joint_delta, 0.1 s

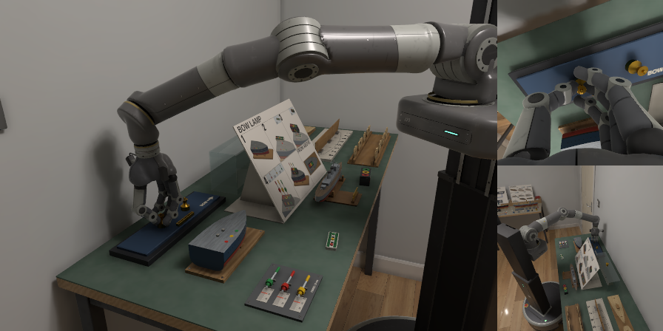R joints 2 83 -51 50 30 80 92, 721 -279 859, -7 -3 -100, -91 -41 8, 6, tips 0 -14 174, 30 -2 174, 0 15 179, -30 -2 174. Torso joints 869. Base. Camera 820 664 1334, -33 -88 -35, -93 36 -2

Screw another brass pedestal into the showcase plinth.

R503523449481547555724494t500515493i500501500m500483494r500500500 B500500500
